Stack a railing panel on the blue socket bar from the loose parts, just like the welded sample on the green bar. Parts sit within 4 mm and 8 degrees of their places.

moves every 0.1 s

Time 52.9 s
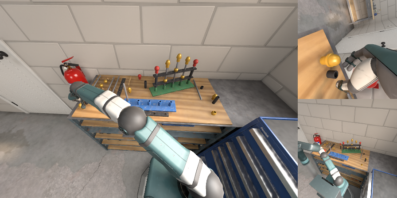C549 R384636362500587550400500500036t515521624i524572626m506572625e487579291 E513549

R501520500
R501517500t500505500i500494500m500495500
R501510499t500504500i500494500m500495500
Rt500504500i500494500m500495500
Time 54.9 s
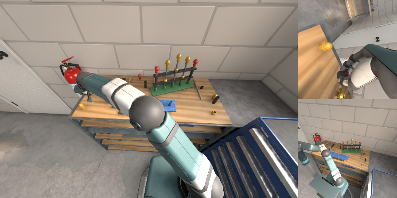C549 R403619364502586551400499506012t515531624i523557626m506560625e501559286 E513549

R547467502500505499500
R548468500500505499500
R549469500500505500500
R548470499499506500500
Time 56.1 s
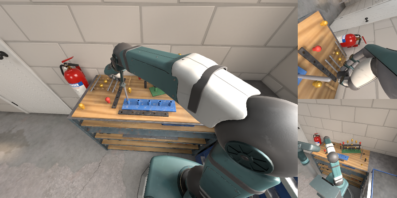C549 R459587360513586549404499528012t515531624i523557626m506560625e539535262 E513549

R510508501
R504507501
hold
R501500500
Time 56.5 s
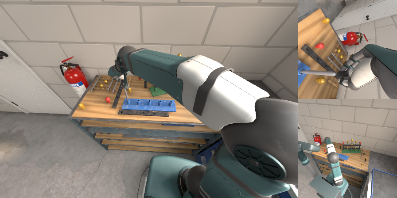C549 R463589360514586548404499529012t515531624i523557626m506560625e540535261 E513549

hold
hold
R500501501499502501500
R499502501497504502500
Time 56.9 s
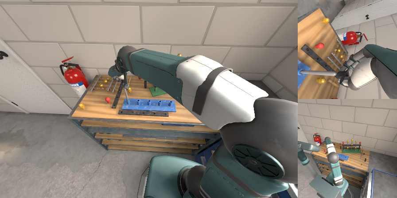C549 R463590360514587547405499531012t515531624i523557626m506560625e540535261 E513549

R499503501496504502500
R499503501497504502500
R499505501498503502500
R499508500498502501500
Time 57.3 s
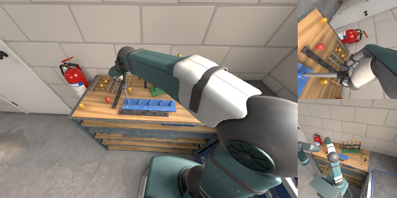C549 R462592360514590542407498536012t515531624i523557626m506560625e539535263 E513549

R500510500499501501500
R500513500
R501522500
R500531500t500513496m500495498
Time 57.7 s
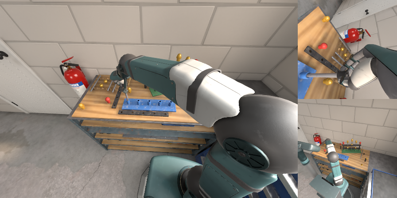C549 R462598360514590542407497537012t515531624i523557626m506560625e538536263 E513549

R500538500
R500541499
R500543499
R500542499
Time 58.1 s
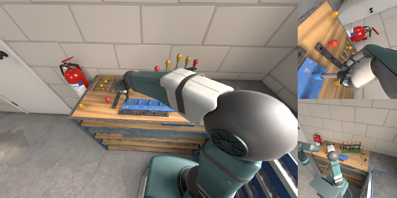C549 R462617360514590542407497536012t515531624i523557626m506560625e536537267 E513549

R501537499
R501530499
R500522500
R500514500
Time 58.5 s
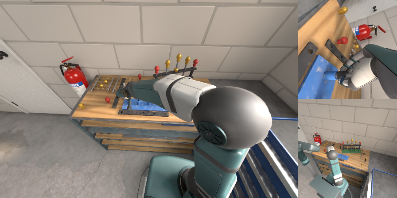C549 R463629360514590542407497536012t515531624i523557626m506560625e533538270 E513549

R500507500
hold
R500501500
hold
Rt501509497i500495498m500495498
Rt500503499i500498499m500498499
Rt500499500i500501500m500501500
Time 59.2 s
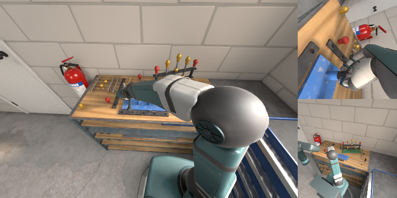C549 R463629360514590542407497536013t514531624i524557625m506560625e532538271 E513549

Rt500497500i500504500m500504500
Rt500495500i500506500m500505500
Rt501490500i500515500m500510500
Rt501493500i500512500m500508500
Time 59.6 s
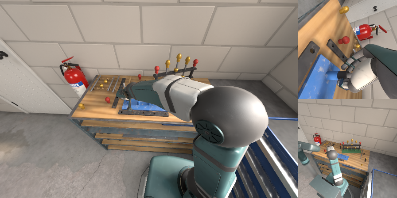C549 R463630360514590542407497536029t515524624i524567626m506568625e532538271 E513549

Rt501497500i500507500m500505500
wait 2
R500499499
R498496494500499500500
R496492489500498500500
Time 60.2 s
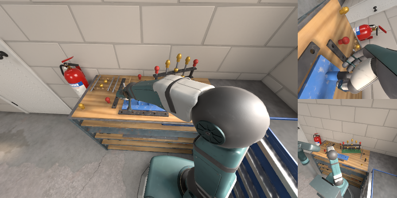C549 R462629359514590542407497536034t515522624i524571625m506571625e533538270 E513549

R495490487500498500500
R496492488500498500500
R497495493
R499498497
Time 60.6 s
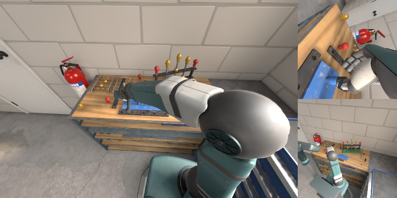C549 R461626355512590542406497533034t515522624i524571625m506571625e534537267 E513549

hold
hold
R500493500t500494500i500507500m500507500
R499486500t500493500
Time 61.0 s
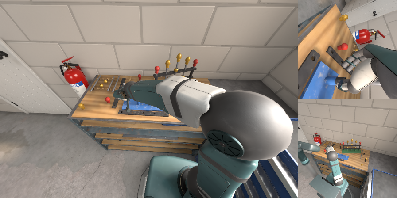C549 R461624355512590542406497533039t515520624i524574626m506574625e535537267 E513549

R497486501498503502500
R493491501496506505500m500503500
R489495502493509508500i500501500
R486497502492511509500
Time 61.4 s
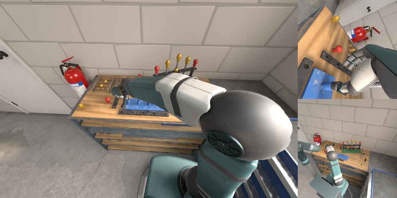C549 R457620355509594534410493543048t515516624i524578625m507578625e534537267 E513549

R485499502491512510500
R484499502491513511500
R484499503491513511500
R484500503491512510500
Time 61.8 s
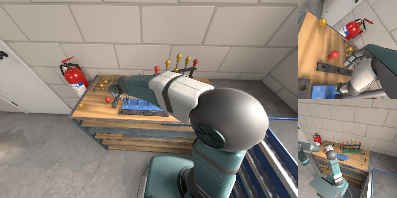C549 R450620356499598520421487560048t515516624i524578625m507579625e531538270 E513549

R483501504491512510500
R483501504491512511500
R483500504492513511500
R484500504491512511500
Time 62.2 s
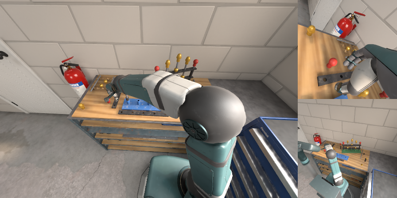C549 R442621357487599508436485575048t515516624i524578625m507579625e527540273 E513549

R483500505491512511500
R484502505491512510500
R484501506491512511500
R485502506491512511500
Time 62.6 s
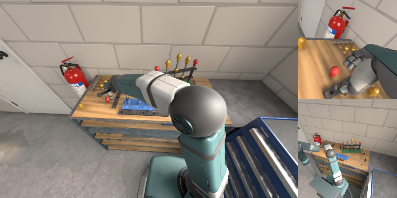C549 R435621359473596499453488587048t515516624i524578625m507579625e524543276 E513549

R486502507492512511500
R487502507492512511500
R488502508492513511500
R490504510492513511500
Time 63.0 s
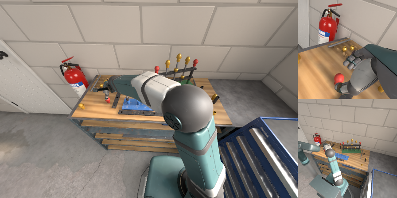C549 R429622361459591494469492595048t515516624i524578625m507579625e520545279 E513549

R491505512493512511500
R493506511494511510500
R495506509495509509500
R497508507496507506500
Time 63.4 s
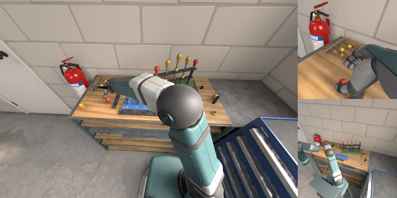C549 R425624366445583493486499599048t515516624i524578625m507579625e518547283 E513549

R499512504498504503500
R500513502
R501509500
R500503500
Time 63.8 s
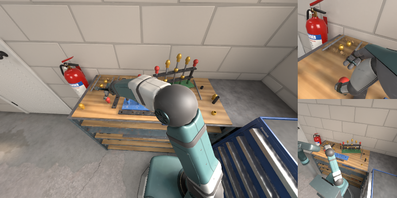C549 R425628367443582493488500599048t515516624i524578625m507579625e516549284 E513549

hold
R500500500500500500500
R501501500
R501507500
R501513500
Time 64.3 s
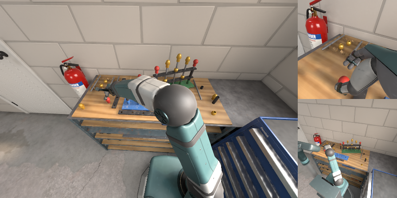C549 R425630367443582493489500599048t515516624i524578625m507579625e516549285 E513549

R500519500
R500521500t500505501i500495500m500495500
R500519500
R500513500t500505500i500495500m500495500
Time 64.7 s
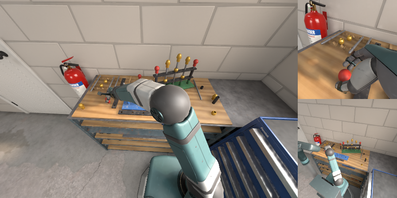C549 R425638367443582493488500599041t515519625i524575626m507575625e514552287 E513549

R501507500t500505500i500494500m500495500
Rt500505500i500495500m500495500
Ri500494500m500495500
Rt500504500i500494500m500495500
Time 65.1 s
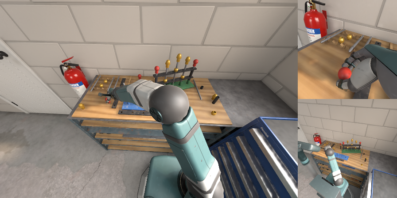C549 R425639367443582493489500599030t515524625i524568626m506569625e513552287 E513549

Rt500500499i500494500m500495500
Ri500499500m500495500
Rm500495500
Rm500495500
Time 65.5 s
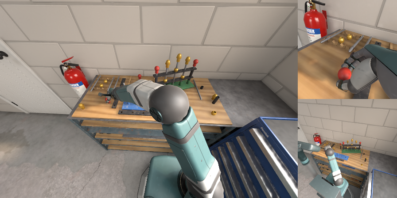C549 R425639367443582494489500599028t515523624i524566626m507564626e513552287 E513549

R500498499t500506500i499494499m500498499
R500490500t501511498i499492498m500497498
R499481500t501510499i499494499m500498498
R497477501t501511498i499494499m500497498
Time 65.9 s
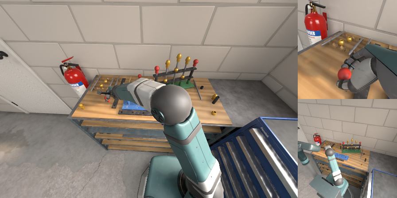C549 R425636367443582493489500599026t515524624i524565626m507564625e514551286 E513549

R491479503t502512497i499493498m500496498
R476487508500498500500t502513497i499492498m499494498
R462494513500497500500t502515496i499491497m499493497
R453500517500497500500t502515496i499491497
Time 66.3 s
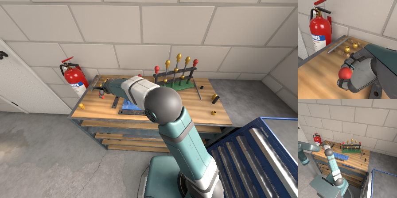C549 R416630370444582492486500599023t515526624i524564626m506563625e510555289 E513549

R450501518500497500500t502516496i498491497m500493497
R450502518500497501500
R451503518501497501500
R459504515501497501500
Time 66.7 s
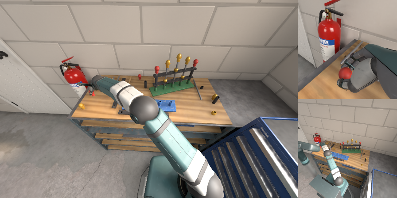C549 R395631377444582489481501598022t515526624i524563625m506563624e497572297 E513549

R470505512
R483508507
R492511503
R498507501
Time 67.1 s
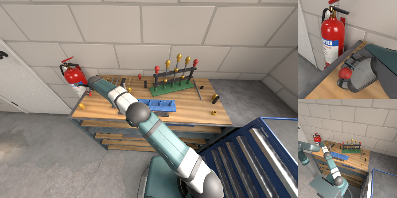C549 R386636380444582488480501598022t515526624i524563625m506563624e491586301 E513549

R500502500
hold
hold
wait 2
R500503500500501502500
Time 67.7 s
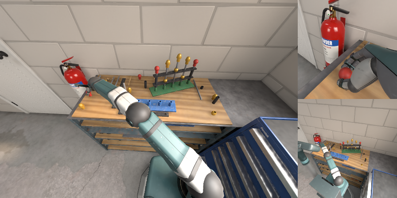C549 R386636380444582488480500598022t515526624i524563625m506563624e491586301 E513549

R499506499500501503500
R499509499500501502500
R500508500
R501506500
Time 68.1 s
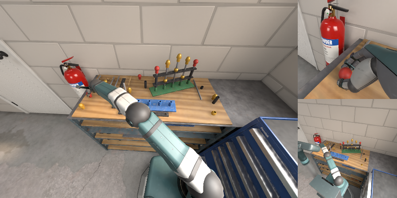C549 R385639380441580489481500598022t515526624i524563625m506563624e491586301 E513549

hold
hold
hold
R500500500t501512497i499493498m500495498
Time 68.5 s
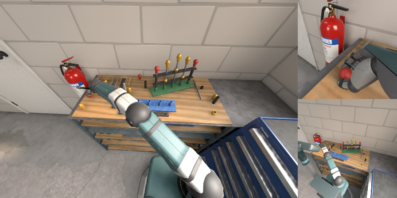C549 R385640380441580489481500598022t515526624i524563625m506563624e491586301 E513549

Rt500504499i500498499m500498499
Rt500499500i500501500m500501500
Rt500497500i500503500m500503500
Rt500495500i500505500m500505500
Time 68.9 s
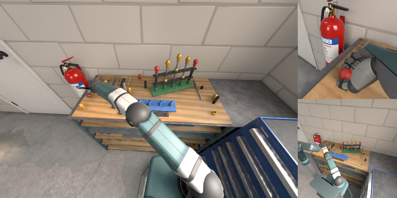C549 R385640380441580489481500598027t515523624i524565625m506565625e490586301 E513549

Rt500488500i500515500m500516500
Ri500513500m500513500
Rt501491500i500509500
Rt501500500i500502500m500502500
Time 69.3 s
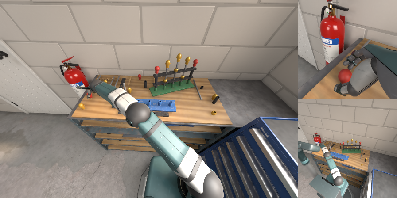C549 R385640380441580489481500598050t515513624i524578625m506578625e490586301 E513549

hold
R501499500m500500501
R506495501
R513490502500501500500
R519484503500502500500
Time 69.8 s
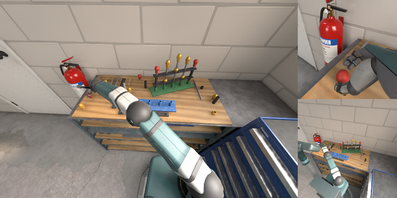C549 R387638381442580490482499598049t516515624i524578625m506578625e492583300 E513549

R522482504500503500500
R520484503
R515489502500502500500
R507494501
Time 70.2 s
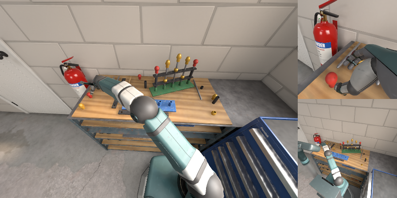C549 R396632382441580492485499599049t516515624i524578625m506578626e497574299 E513549

hold
hold
hold
Rt504502501i500504500m500501500
Rt529518498i501519498m500512502
